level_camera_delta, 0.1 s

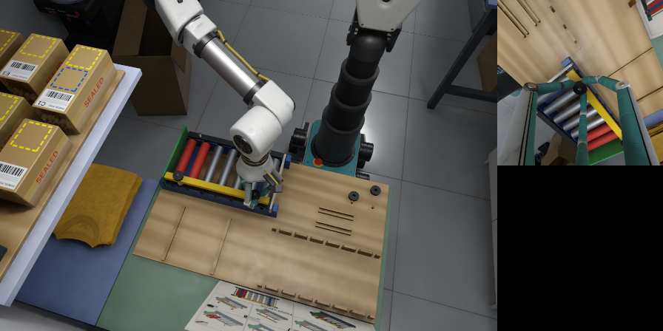R 3 873 404, 0 100 1, -99 0 -12, 26, tips 0 -19 198, 19 0 198, -12 16 199. Base. Camera 1765, -1 87 49, 100 2 0

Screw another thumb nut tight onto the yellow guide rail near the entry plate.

R499494500500501500501t500499500i500503500m497500500 B500500500
